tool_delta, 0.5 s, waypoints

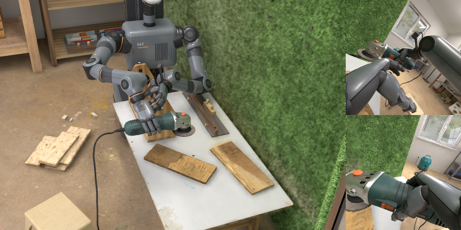R -56 1134 1450, 37 93 -4, 21 -12 -97, 44, tips 18 5 126, 26 69 125, 6 62 125, -14 64 121. L -113 1124 1638, -85 26 -45, -43 13 89, 88, tips 17 6 124, 28 -99 125, 6 -99 125, -17 -99 121. Base. Camera 1711, 1 59 81, 100 -1 0

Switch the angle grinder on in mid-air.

R503498491500501501485t503529500i498480493m500487494r500497499 L503502498500500500501t500500500i500500500m500500500r500500500 B500500500
